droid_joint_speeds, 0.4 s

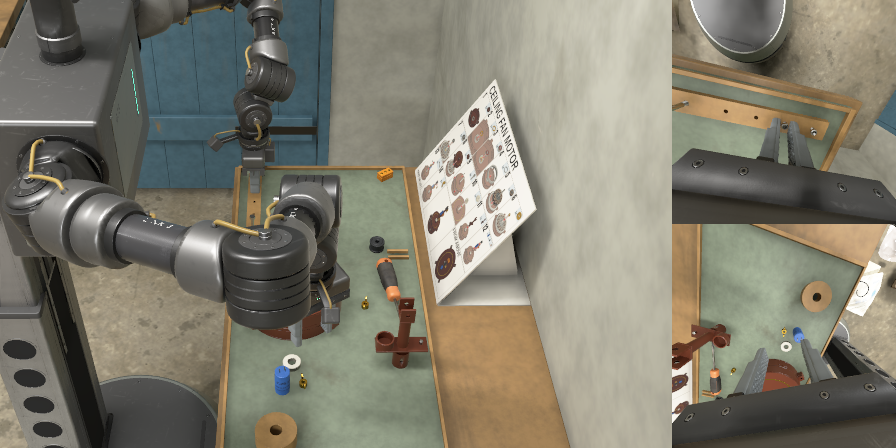R joints 108 38 -115 125 -70 4 55, 435 -254 209, 0 0 -100, -86 -50 0, 46. L joints 81 48 -122 131 -62 -29 -13, 320 310 38, 0 0 -100, -1 100 0, 12. Torso joints 819. Base. Camera 405 -1148 1294, 5 73 -69, 100 -4 4

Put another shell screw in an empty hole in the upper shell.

[0.00, 0.00, 0.00, 0.00, 0.00, 0.00, 0.00, 0.58, 0.00, 0.00, 0.00, 0.00, 0.00, 0.00, 0.00, 0.95, 0.000, 0.000, 0.000, 0.000]
